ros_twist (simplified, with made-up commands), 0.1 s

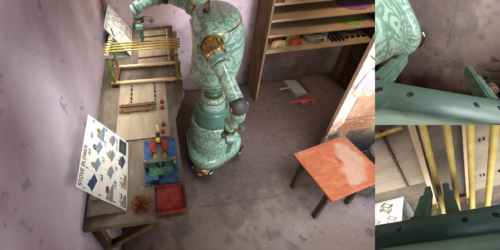R 440 -276 1079, 0 0 -100, 6 100 0, 21. L -22 361 636, 6 -4 -100, 8 100 -4, 110. Base. Camera 310 1436 2020, -6 -68 -73, -99 13 -4

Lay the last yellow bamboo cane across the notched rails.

right_twist: {linear: {x: 0.013, y: -0.069, z: 0.051}, angular: {x: 0.00, y: -0.01, z: 0.63}}
right_gripper: {position: 0.021}
left_twist: {linear: {x: 0.000, y: 0.000, z: 0.000}, angular: {x: 0.00, y: 0.00, z: 0.00}}
left_gripper: {position: 0.110}
cmd_vel: {linear: {x: 0.000, y: 0.000}, angular: {z: 0.00}}
